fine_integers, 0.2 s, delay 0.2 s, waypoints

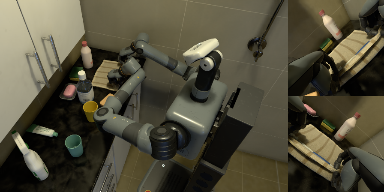R 606 -320 887, 1 0 -100, 96 29 1, 0, tips 17 35 108, 24 51 109, 6 45 63, -13 42 57. L 556 -144 887, 1 1 -100, -99 -15 -1, 0, tips 16 -36 108, 24 -50 109, 6 -45 64, -14 -43 56. Base. Camera -31 628 1893, 30 -58 -76, -86 -50 5
60621,-32003,88652,18715,25143,52,0,1710,3495,10756,2432,5132,10852,560,4486,6334,-1348,4210,5685,55581,-14378,88655,-23694,20452,-8,0,1647,-3571,10768,2422,-5039,10886,560,-4499,6363,-1354,-4265,5633,0,0,0

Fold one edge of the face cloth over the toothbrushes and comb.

62582,-31492,88152,18908,25408,-802,0,1910,4630,10204,2349,4129,10208,560,4496,6316,-1339,4229,5653,57427,-13828,88112,-23998,20726,721,0,1905,-4718,10198,2328,-3952,10147,560,-4501,6353,-1334,-4199,5692,-1,0,-1
